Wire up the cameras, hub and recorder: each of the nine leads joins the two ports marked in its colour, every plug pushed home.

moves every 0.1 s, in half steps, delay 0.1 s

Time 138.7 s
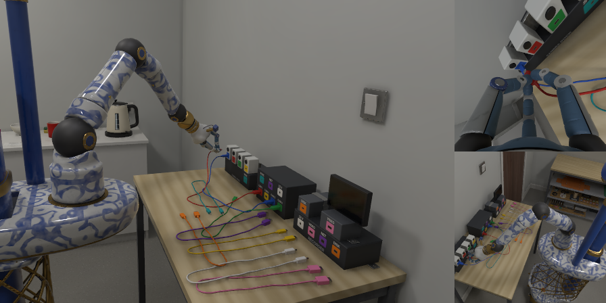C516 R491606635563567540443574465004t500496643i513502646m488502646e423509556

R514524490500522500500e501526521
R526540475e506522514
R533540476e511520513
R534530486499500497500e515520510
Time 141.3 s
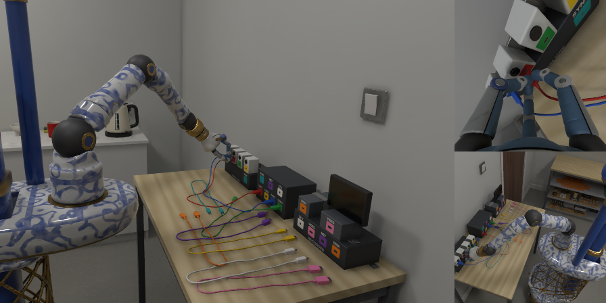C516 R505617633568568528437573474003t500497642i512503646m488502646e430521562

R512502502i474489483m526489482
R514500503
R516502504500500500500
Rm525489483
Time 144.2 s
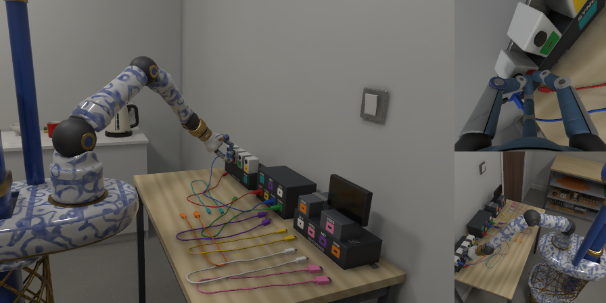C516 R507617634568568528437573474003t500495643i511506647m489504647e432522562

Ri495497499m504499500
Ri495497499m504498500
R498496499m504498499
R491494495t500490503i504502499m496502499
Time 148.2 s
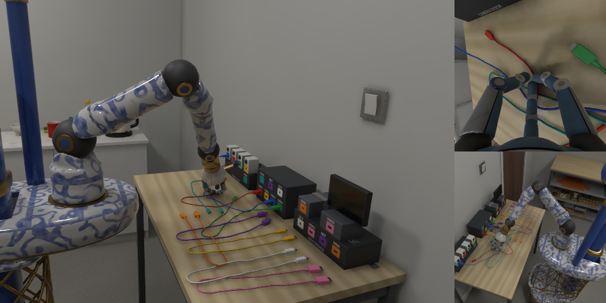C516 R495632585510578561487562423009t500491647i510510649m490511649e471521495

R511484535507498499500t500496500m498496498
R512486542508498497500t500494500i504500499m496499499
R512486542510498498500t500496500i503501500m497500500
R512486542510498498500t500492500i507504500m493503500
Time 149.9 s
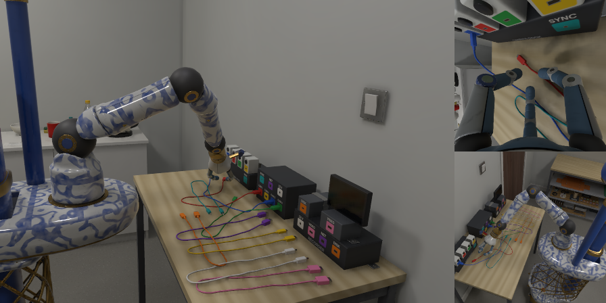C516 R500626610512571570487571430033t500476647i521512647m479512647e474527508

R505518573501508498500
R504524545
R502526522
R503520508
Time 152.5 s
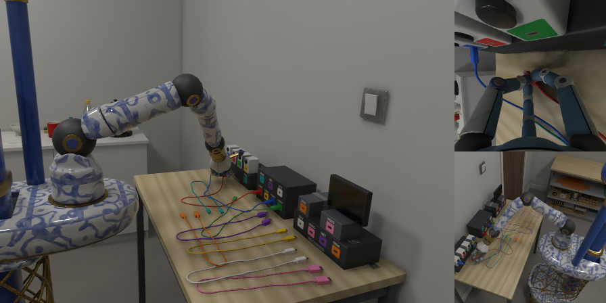C516 R501630624515571569485571431004t500495643i512502645m488502645e472532523

R500482500
R500494500
hold
hold
R497486501501510498500
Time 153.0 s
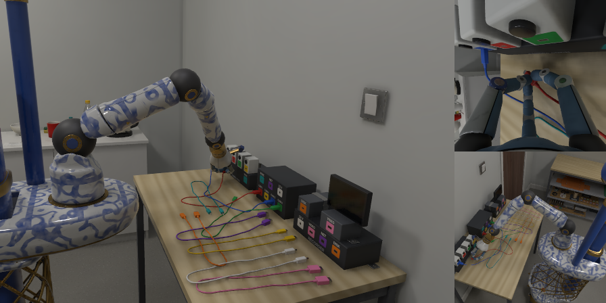C516 R501626624515571569485571431004t500495643i512502645m488502645e471528523

R492470503501522498500
R482454504501538498500e438430545
R476442508503554499500e402414571
R472448510503566499500e379424590
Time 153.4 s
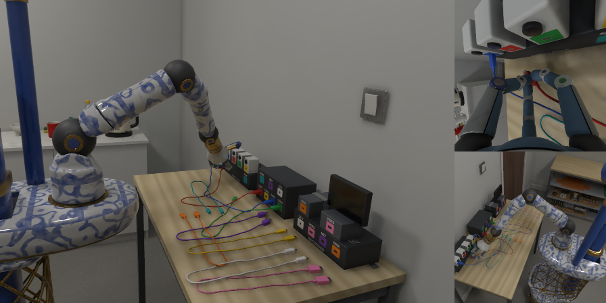C516 R500621625526570566474571435004t500495643i512502645m488502645e464520527

R474462511504572497500e366448601
R476476512505576496500e374478599
R477486513502574496500e404506585
R488500514499560497500
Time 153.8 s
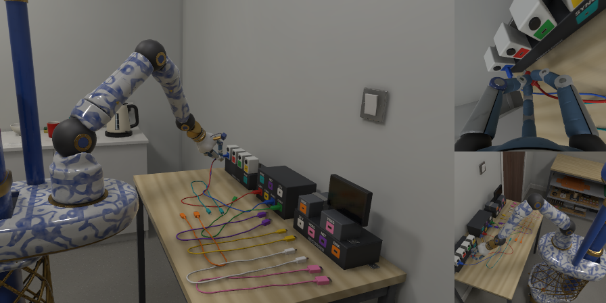C516 R495613627559568543444573461004t500495643i512502645m488502645e434510550

R503510515498542499500
R520516517498524499500m517495491
R532516517
R528510512
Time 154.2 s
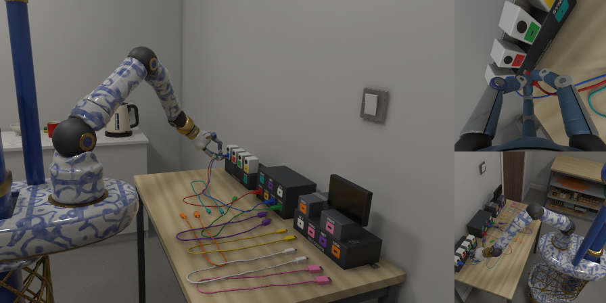C516 R496614629569568526436573476004t500496643i512502645m488502645e433515556

R519504507
R509500505
hold
R503500499
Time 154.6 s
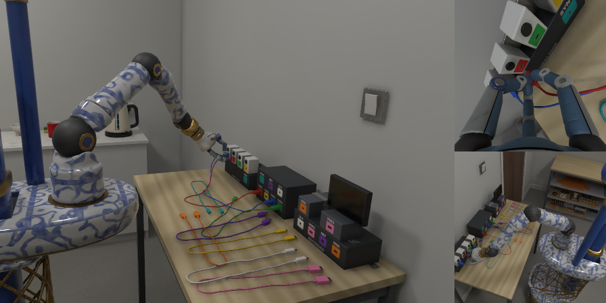C516 R500616631569568525436573476004t500496643i512502645m488502645e436519557

hold
hold
hold
R504502502
R507504504499500502500
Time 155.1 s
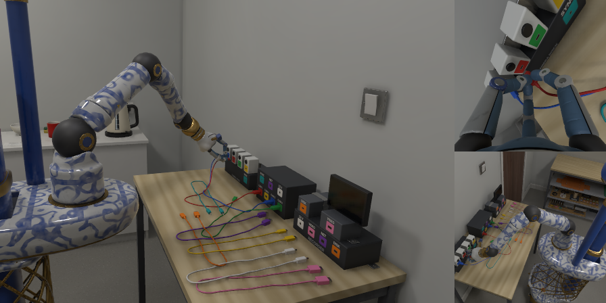C516 R501616631569568525436573476004t500496643i512502645m488502645e436519558

R512504504
R513502505501502503500
R513500505
R512500504
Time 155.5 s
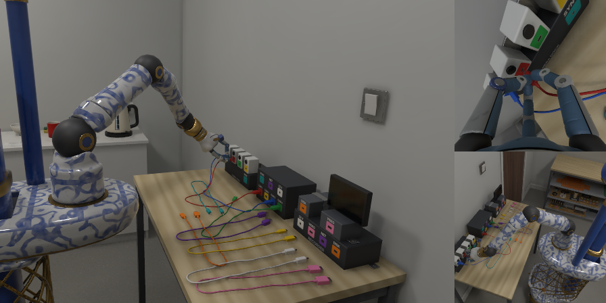C516 R503617632568569525435572477004t500496643i512502645m488502645e437521558

R511500506
R511500506t500504498
R510500503
hold
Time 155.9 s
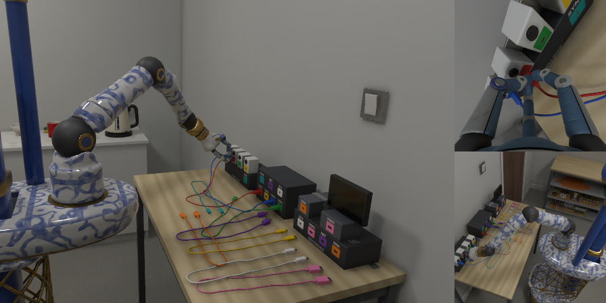C516 R505617633568569525435572477003t500496642i512503645m488502645e439522558

hold
R509500500508500502500t500503498
R509500500513498505500
R508500502504498502500
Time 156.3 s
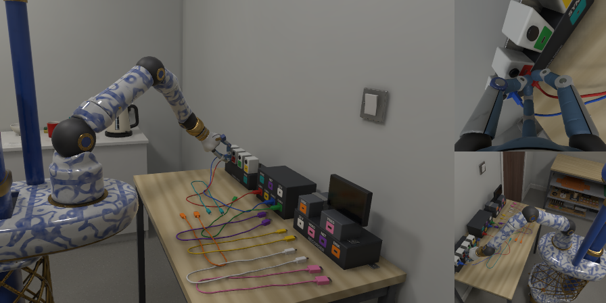C516 R505617633567569526434572478003t500497642i512503645m488503645e439521557

R509502505488500496500
R508502506481502493500
R507502504484502492500t500502499
R508502502497500496500
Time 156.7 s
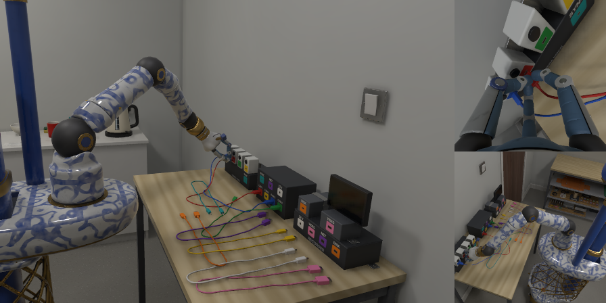C516 R505617633568570523435572475003t500497642i512504645m488503645e439523558

R511502501510500503500
R512500499510500503500
Ri483493491
hold
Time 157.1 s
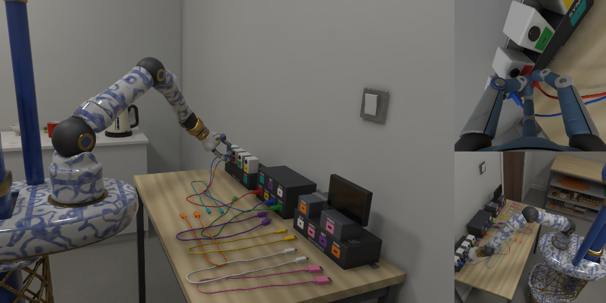C516 R505617633568569524435572476003t500497642i512504645m488503645e439522558

hold
R505500503500500500500t500501499i490496495m510497495
R501500503t500501500i499500500m501500500
Rt500499500i501500500m499500500
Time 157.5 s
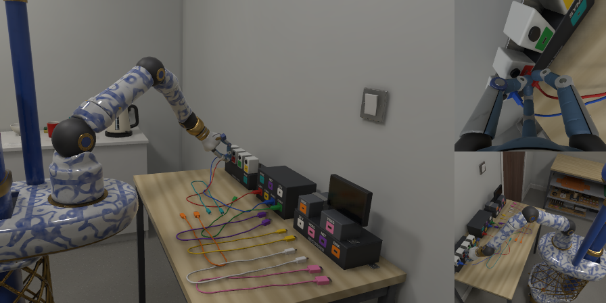C516 R505616633568569524435572476004t500496642i513504645m488503645e439522558

R502500501501500498500t500498500i501501500m499501500
R498500499504500493500t500497500i501501499m499501499
R496500498507500483500t500497500i501501499m498501499
R497504494510496472500t500488502i507505500m493506500
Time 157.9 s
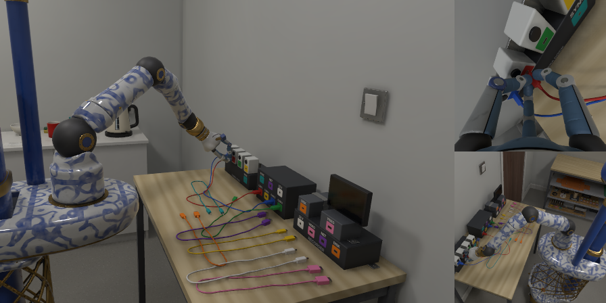C516 R505617633569568525436574477008t500495642i515505646m486504646e438522558

R496510491513490466500t500485503i507506501m493507501
R494512495515492463500t500486503i505506501m495506501
R494512499516496461500t500492502m498504501
R496512503512500468500
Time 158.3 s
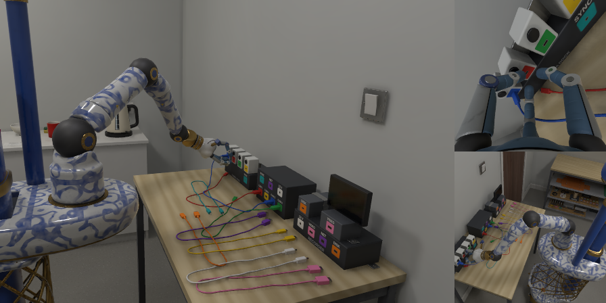C516 R504618632581547534457588482027t500481645i520510646m480510646e431524564

R497510501508500480500t500498501
R498506499506500489500
hold
hold
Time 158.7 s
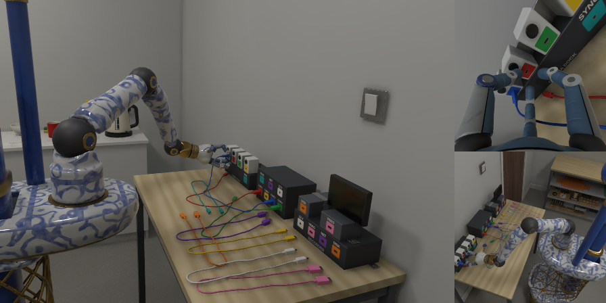C516 R504619633588530537472595488031t500477646i521511646m480511646e430531568

hold
hold
R496494498496500507500
R493486496493500514500t500502500i498500500m502499500
R489478492491500522500t500505500i496498500m504498500
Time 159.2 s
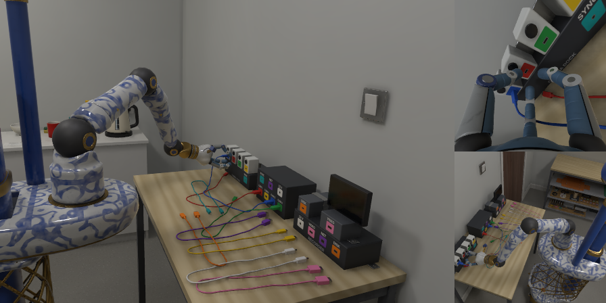C516 R503619632587532537470595488031t500477646i521511646m480511646e430530568

R485474490488498528500
R484478483488488528500t500505500i497498500m504498500
R488488476490476524500t500505500i497498500m504498500
R492498464490462519500t500505500i497498500m504498500
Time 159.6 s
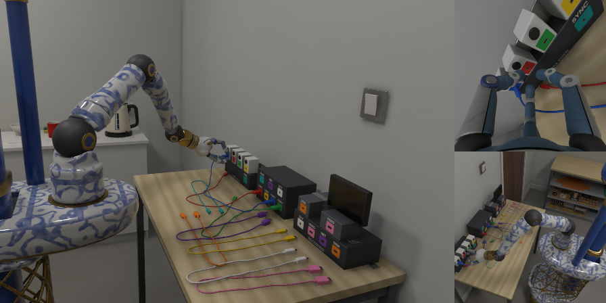C516 R500615630578550537455587479022t500482646i517510646m483510646e430519560

R493510453487450516500t500505500i496498500m504498500
R493516449485444515500t500504500i496498500m504498500e591472399
R492516451485442515500t500505500i496498500m504498500e609488378
R493512453486444513500t500505500i496498500m504498500e597502384
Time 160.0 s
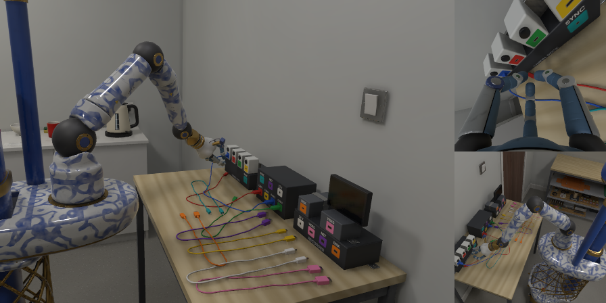C516 R497617622556563554456578455012t500488646i513508646m487507647e443510544

R494516461486444510500t500505500i496498500m504497500e581516398
R497528476486448509500t500505500i496498500m504497500
R502540488485456508500t500504500i496498500m504497500
R504544497486464506500i496497500m505497500
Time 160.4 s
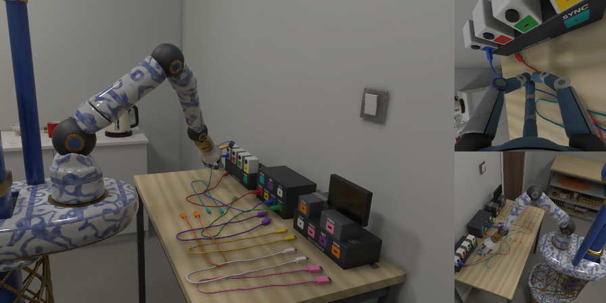C516 R495620614527572564473569433002t500493647i509506646m491505647e460513524

R503544499488472505500i496497500
R503540499494482503500t500503499i498498499m504498498
R502534501496492503500t500506497i494497497m507496496
R500526500t500506497i495497497
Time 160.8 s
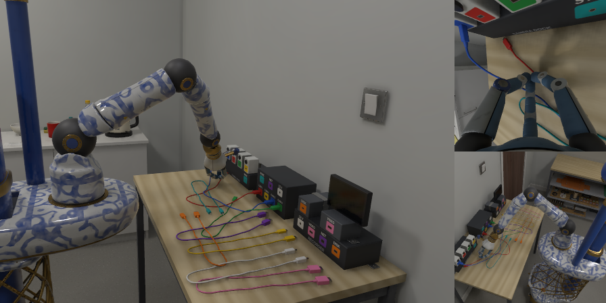C516 R495630614511578561486562423000t500493648i508505648m493504648e468522521

R500522500i494497497
R500516500
R500512500t500506497
R498510499t500510496i491495495m510494494
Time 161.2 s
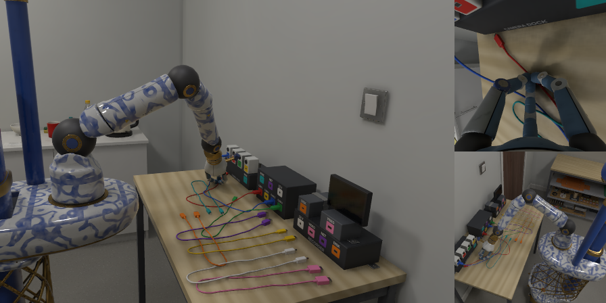C516 R495634614510579561486562422000t500494648i507504647m494504648e470526522

R498508495t500513494i488493493m513493492
R499508481
R498506465t500513493i488495493
R497506453i489495493
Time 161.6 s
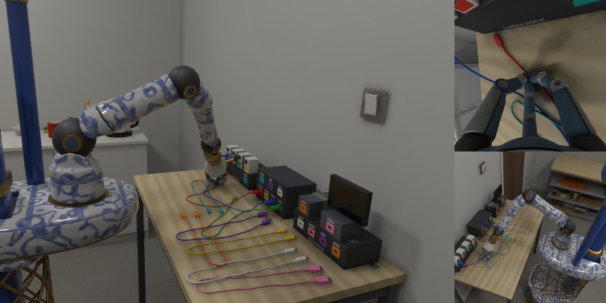C516 R495635612510578561486562423000t500493648i506502646m494501647e470526520

R498506452
R496506451
R496506451
R496508451
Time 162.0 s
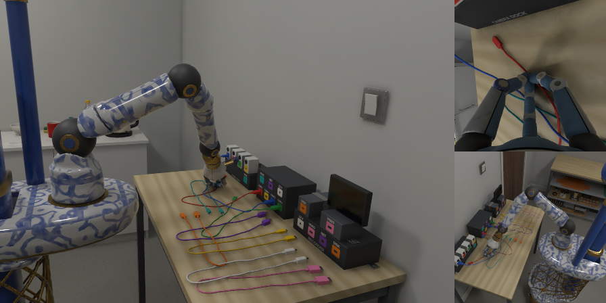C516 R495635601511578561487562423000t500493648i506502646m494502647e472524510

R496508451
R496506451
R498506452
R498506456
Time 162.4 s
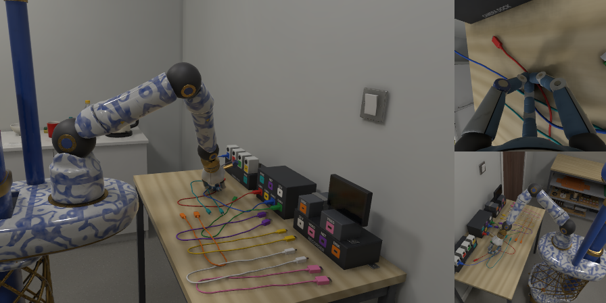C516 R494635593511578562487563423000t500493648i506502646m494501646e472523503

R497504462
R497498476
R499488488
R500478500
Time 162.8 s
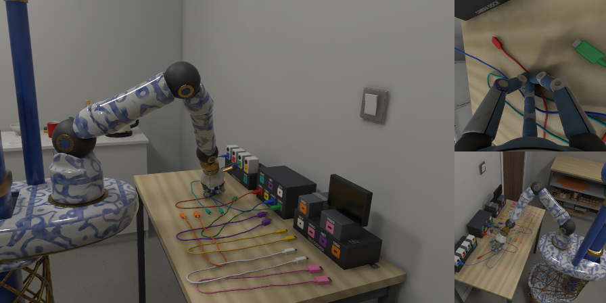C516 R494634585511578561487562423000t500493648i506503646m494502647e472522496

R503472508500498500500
R508476520503498499500t500507495i493496495m508495494
R510482532507498499500t500503497i497498498m504498497
R513486540510500498500t500493499i505502500m495503499
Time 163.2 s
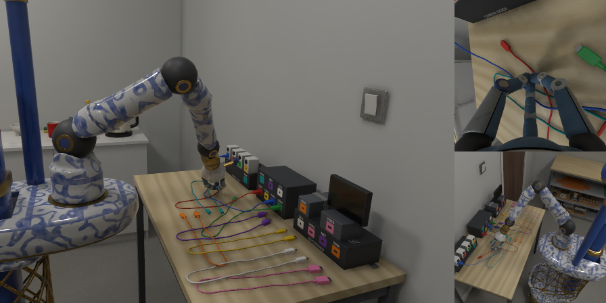C516 R495629587510578562487563423000t500494648i506504646m494504647e470520496

R515486544508500497500t500497500i501500501m499501500
R515486544508498497500t500493500i505503500m494503500
R512488542510498498500t500497500i502502500m497501500
R511490535t500492500i507504500m493504500
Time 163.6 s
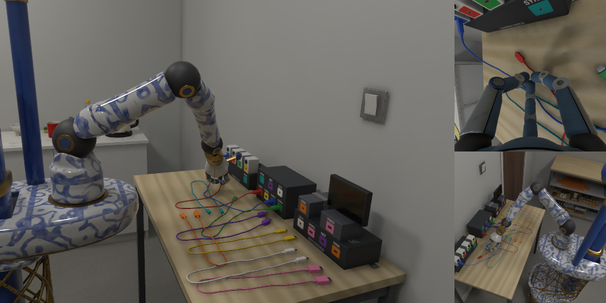C516 R498626597510574567489567427005t500489647i509505647m491505647e472523499

R508492524504500500500t500489500i510506500m490506500
R502496513i510506500
R501498503503500499500t500493500i507504500m493504500
hold
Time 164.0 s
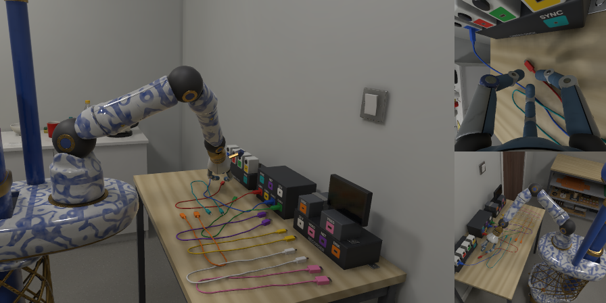C516 R499625602510571569489570430026t500478647i517510646m482510646e474525500

hold
R501506516500502500500
R503514533500506500500
R503524547500508500500
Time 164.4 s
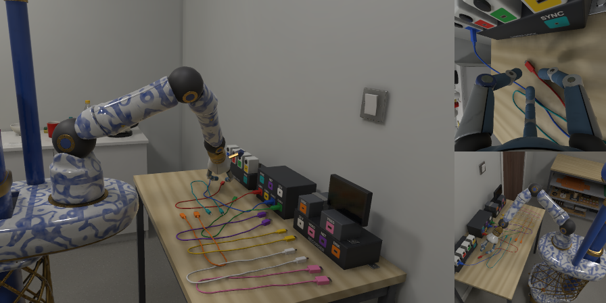C516 R499625604511571570489571430033t500476647i521512647m479512646e474526502

R502528548501508498500
R502530535501506498500
R501528516
R502518505
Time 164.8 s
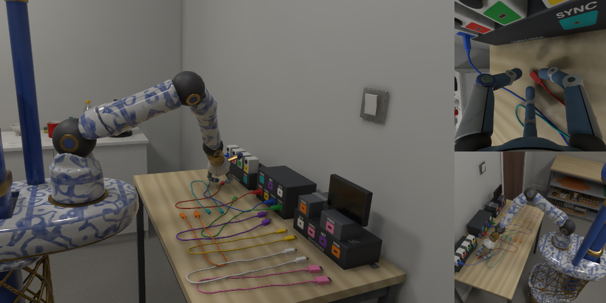C516 R500631613514571569485571431033t500475647i521512647m479512646e474530512

R500510500
R500506500
Rm500502501
R500504500
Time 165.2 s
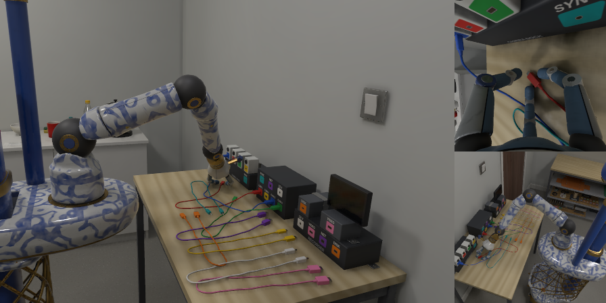C516 R500634613515570569485571431031t500475647i521510646m480510646e475532513

Ri501503501m500503502
Rm499504502
R499506497m499505502
R501506494t500503500i498502501m502502501
R501508494t500509500i493499501m507499501
R500508496t500513500i490497501m511497501
R498508499t500509499m508499500
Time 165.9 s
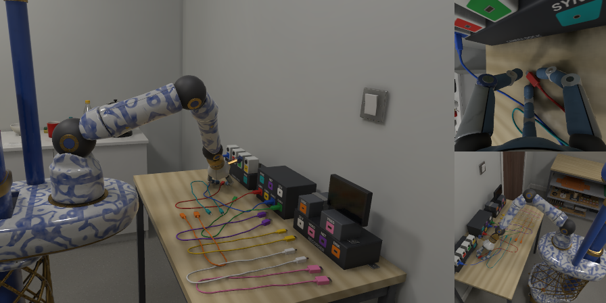C516 R500634613515570570485571431026t500478647i519508646m481507646e475532513

Rt500505498i494500498m507500498
R500506500t500507496i489497495m511497494
Rt500510494i484495490m517494490
Rt500509495i484495491
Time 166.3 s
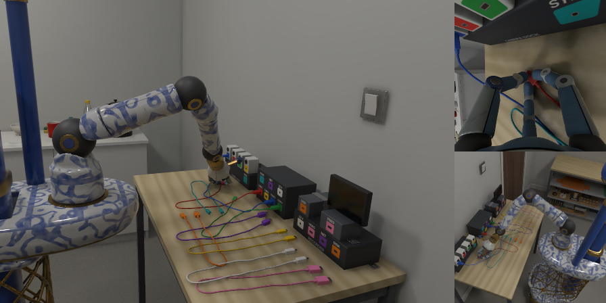C516 R500635613515570569485571431010t500489645i514504646m488503646e476533513

R500502500500498500500
R500498500t500503499
R500490500
R500476500
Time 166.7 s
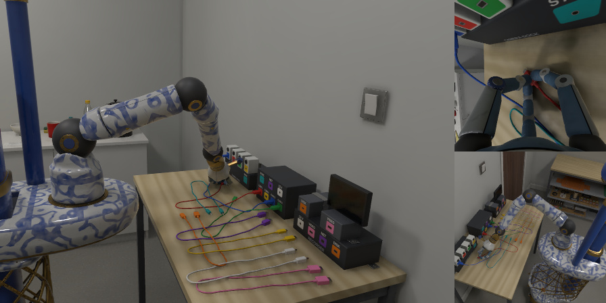C516 R500635613514570570486571431004t500495642i513502645m488501645e476533512

R500464500
R500462500
R500468500
R500482500i484497492m517497491
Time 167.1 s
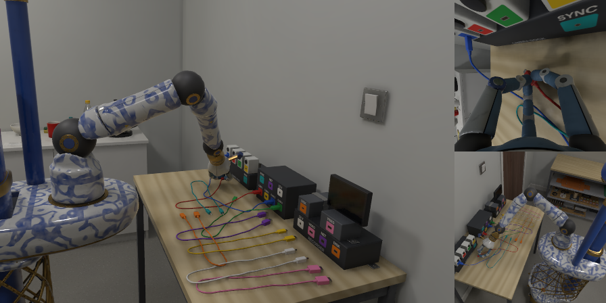C516 R500628613514570570486571431004t500495642i513502645m488501645e473527511

hold
hold
hold
R495490504500510500500
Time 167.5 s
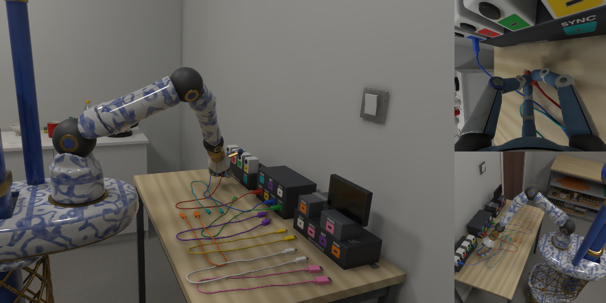C516 R500626613514570570486571431004t500495642i513502645m488501645e473527511

R491480513500524500500
R483468525501540498500
R479458532504556497500
R476458537504568497500
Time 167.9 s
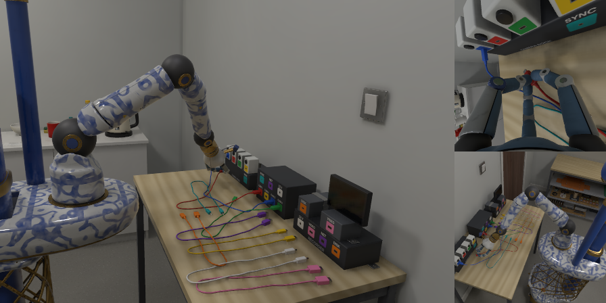C516 R498622616529570565471571436004t500495642i513502645m488501645e466519520

R477462540505572496500t500502499
R478464543503572495500m517497491
R481470540503570495500
R494482537502554496500
